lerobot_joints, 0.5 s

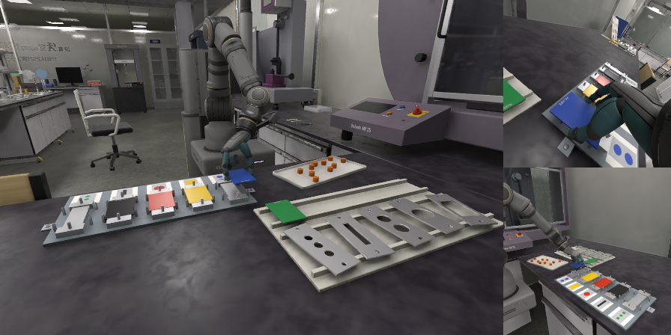R joints 22 9 29 129 113 -45 -35, 456 -62 861, 34 5 -94, 14 -99 0, 36, tips 13 6 104, 13 71 105, 6 37 53. Torso joints 460. Base. Camera 1055 -261 1112, -87 34 -35, 37 93 -1
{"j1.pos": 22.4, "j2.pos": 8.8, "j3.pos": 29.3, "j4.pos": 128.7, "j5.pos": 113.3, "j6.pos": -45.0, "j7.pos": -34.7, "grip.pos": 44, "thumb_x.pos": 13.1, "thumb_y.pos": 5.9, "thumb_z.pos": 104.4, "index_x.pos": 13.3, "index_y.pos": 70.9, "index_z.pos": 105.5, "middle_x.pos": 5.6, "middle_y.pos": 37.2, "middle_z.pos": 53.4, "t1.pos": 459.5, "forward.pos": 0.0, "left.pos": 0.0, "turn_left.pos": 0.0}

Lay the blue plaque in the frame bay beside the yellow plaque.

{"j1.pos": 24.2, "j2.pos": 8.4, "j3.pos": 27.0, "j4.pos": 132.4, "j5.pos": 108.2, "j6.pos": -40.6, "j7.pos": -32.0, "grip.pos": 25, "thumb_x.pos": 13.8, "thumb_y.pos": 20.7, "thumb_z.pos": 103.4, "index_x.pos": 14.2, "index_y.pos": 56.3, "index_z.pos": 104.4, "middle_x.pos": 5.7, "middle_y.pos": 37.3, "middle_z.pos": 53.4, "t1.pos": 459.5, "forward.pos": 0.0, "left.pos": -0.2, "turn_left.pos": 0.0}
